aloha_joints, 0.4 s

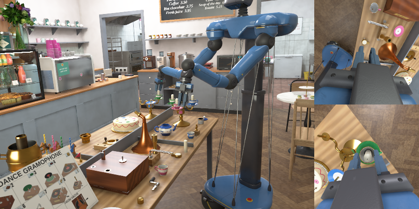R joints 81 43 59 -1 -81 7, 180 -877 264, 3 -35 -94, -100 -3 -2, 38. L joints -10 45 75 0 -108 46, 695 108 366, 20 -3 -98, 57 -81 15, 18. Torso joints 785. Base. Camera 1620 1229 709, -54 -81 -23, -82 57 -5
[-0.173, 0.788, 1.302, -0.002, -1.881, 0.796, 0.19, 1.414, 0.744, 1.025, -0.025, -1.413, 0.128, 0.41, 0.785, 0.000, 0.000, 0.000]

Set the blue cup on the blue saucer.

[-0.173, 0.790, 1.299, -0.002, -1.879, 0.796, 0.19, 1.358, 0.729, 1.125, -0.020, -1.521, 0.046, 0.19, 0.785, 0.000, 0.000, 0.000]
